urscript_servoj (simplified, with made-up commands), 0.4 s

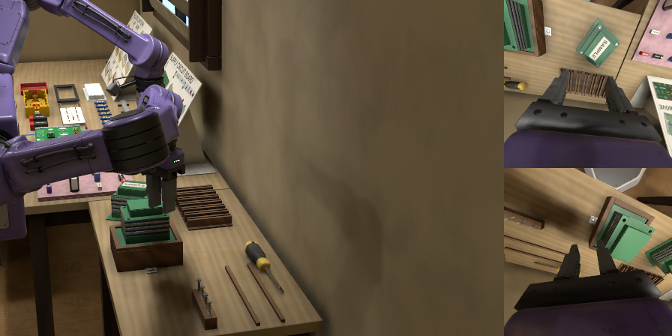R joints 112 36 76 117 -44 -98 77, 405 -72 930, 0 1 -100, -51 86 0, 33. L joints 161 33 22 117 -22 -74 56, 436 225 975, 0 0 -100, 2 100 0, 68. Torso joints 676. Base. Camera 120 -1618 1591, 28 90 -35, 96 -29 2
right: servoj([1.9547, 0.6205, 1.3299, 2.0361, -0.7763, -1.7044, 1.3393])
right: rq_move(165)
left: servoj([2.8051, 0.5680, 0.3888, 2.0434, -0.3753, -1.2849, 0.9804])
left: rq_move(70)
set_torso([0.676])
set_base([0.000, 0.000, 0.0000])

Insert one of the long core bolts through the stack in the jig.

right: servoj([1.7602, 0.9537, 1.4200, 2.0735, -0.8891, -1.8471, 0.4748])
right: rq_move(207)
left: servoj([2.8036, 0.5667, 0.3889, 2.0432, -0.3762, -1.2840, 0.9808])
set_base([0.000, 0.000, 0.0001])
